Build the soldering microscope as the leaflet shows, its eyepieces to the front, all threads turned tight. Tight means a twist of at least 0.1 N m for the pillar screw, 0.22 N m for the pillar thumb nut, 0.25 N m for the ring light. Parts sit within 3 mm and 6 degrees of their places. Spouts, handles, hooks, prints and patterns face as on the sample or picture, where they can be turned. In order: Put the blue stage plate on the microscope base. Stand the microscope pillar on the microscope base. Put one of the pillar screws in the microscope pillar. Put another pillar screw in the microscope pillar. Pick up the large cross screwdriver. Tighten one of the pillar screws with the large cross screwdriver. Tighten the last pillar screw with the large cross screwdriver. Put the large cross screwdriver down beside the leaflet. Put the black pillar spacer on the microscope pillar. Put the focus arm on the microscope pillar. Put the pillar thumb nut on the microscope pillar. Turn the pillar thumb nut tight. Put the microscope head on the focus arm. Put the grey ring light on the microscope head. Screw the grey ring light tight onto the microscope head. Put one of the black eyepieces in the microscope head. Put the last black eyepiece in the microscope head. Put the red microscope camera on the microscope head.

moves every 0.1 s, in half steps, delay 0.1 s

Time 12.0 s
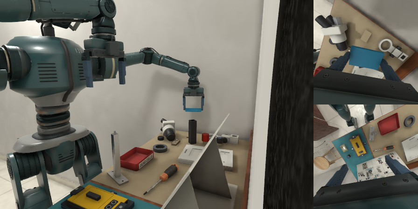C511 R460515393500600500562500578110e412474337 L550561516500600500598500479089e482483541

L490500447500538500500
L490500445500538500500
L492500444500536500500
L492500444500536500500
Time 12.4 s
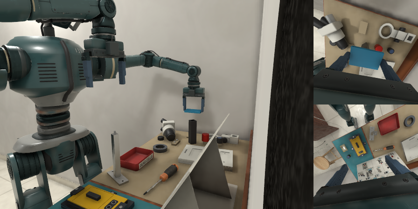C511 R460515393500600500562500578110e412474337 L548561505500600500588499453089e484489541

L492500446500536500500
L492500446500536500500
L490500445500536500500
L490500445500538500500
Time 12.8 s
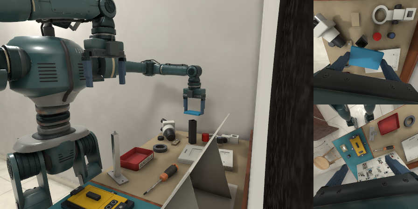C511 R460515393500600500562500578110e412474337 L546561493500600500573500431089e486504539

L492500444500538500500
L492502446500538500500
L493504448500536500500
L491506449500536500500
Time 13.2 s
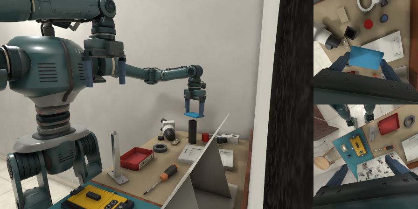C511 R460515393500600500562500578110e412474337 L544561482500600500551500414089e489514533

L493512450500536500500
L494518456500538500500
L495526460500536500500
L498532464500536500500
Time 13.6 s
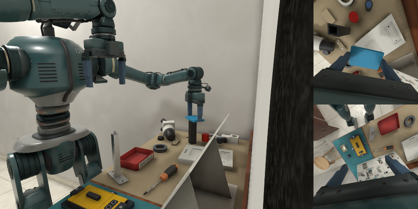C511 R460515393500600500562500578110e412474337 L543563471500600500525500403089e493521526

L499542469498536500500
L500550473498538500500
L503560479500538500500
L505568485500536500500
